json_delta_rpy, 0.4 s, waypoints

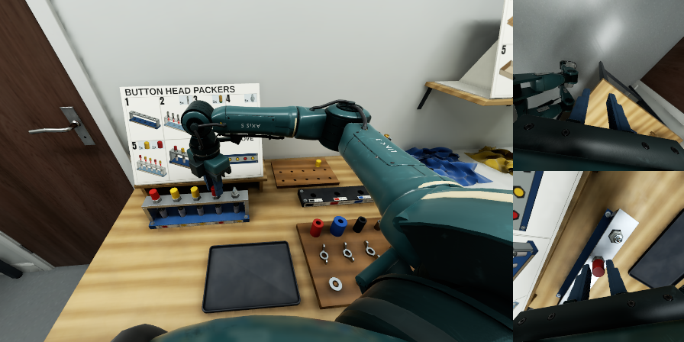R 491 -133 120, 1 -2 -100, -94 -34 0, 26. L 330 330 238, 0 1 -100, 100 0 0, 29. Base. Head -30 39. Camera 103 -43 491, 67 -39 -63, -51 -86 0

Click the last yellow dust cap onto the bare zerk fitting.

{"right": {"position": {"x": -2.4, "y": -24.1, "z": 28.9}, "rotation": {"roll": -0.7, "pitch": -0.2, "yaw": -1.0}}, "base": {"forward": 0.1, "left": 0.0, "turn_left": 0.0}}
